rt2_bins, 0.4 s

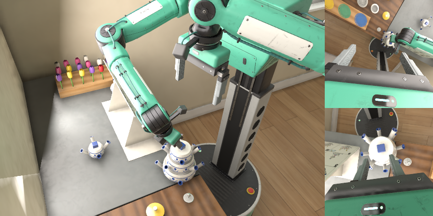R 449 32 1013, -46 -1 -89, -1 100 0, 50. L 541 181 1419, 1 -1 -100, 0 -100 1, 110. Base. Camera 979 517 1862, -50 -52 -69, -73 68 2

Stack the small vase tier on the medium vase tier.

0 182 82 138 124 106 114 140 128 128 128 128 128 128 0 128 128 128
